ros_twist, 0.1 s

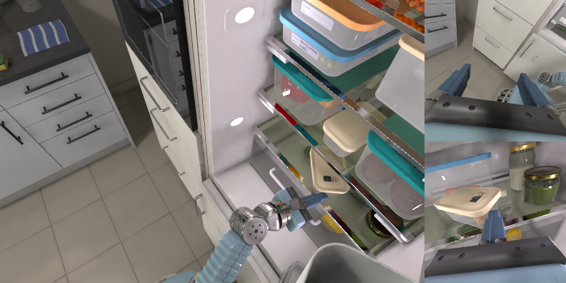R 38 -597 228, -17 -97 -19, -99 17 0, 0. L 380 303 75, 37 -82 -43, -86 -48 17, 94. Camera -60 -216 938, 48 -28 -83, -53 -84 -3

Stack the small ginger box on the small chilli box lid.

right_twist: {linear: {x: 0.125, y: -0.014, z: 0.000}, angular: {x: 0.00, y: 0.00, z: 0.24}}
right_gripper: {position: 0.000}
left_twist: {linear: {x: 0.000, y: 0.000, z: 0.000}, angular: {x: 0.00, y: 0.00, z: 0.00}}
left_gripper: {position: 0.094}
